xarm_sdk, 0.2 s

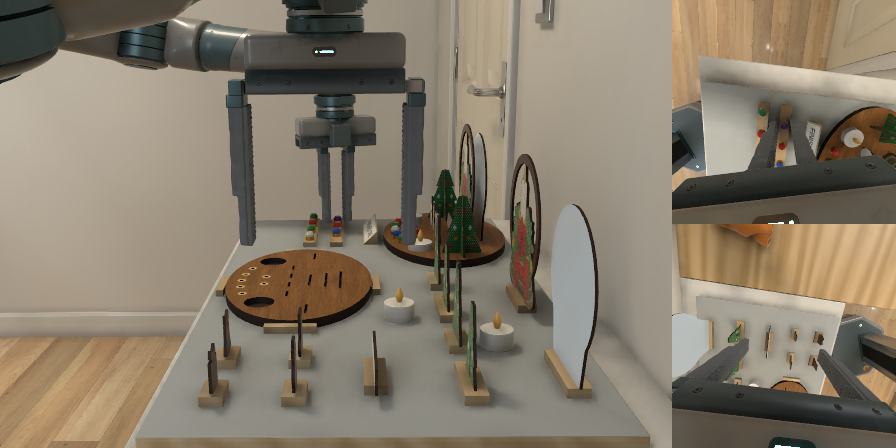R 496 -447 176, 0 0 -100, -91 42 1, 128. L 754 127 40, 0 0 -100, 99 -17 0, 24. Camera 247 -1041 343, 39 89 -24, 92 -40 -2
right.set_servo_cartesian([495.9, -446.9, 176.0, 179.7, 0.0, -115.0])
right.set_gripper_position(850)
left.set_servo_cartesian([753.9, 127.0, 39.7, 179.9, 0.1, 80.2])
left.set_gripper_position(161)

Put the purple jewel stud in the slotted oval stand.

left.set_servo_cartesian([753.5, 127.5, 39.6, 179.9, 0.1, 80.2])
left.set_gripper_position(1)
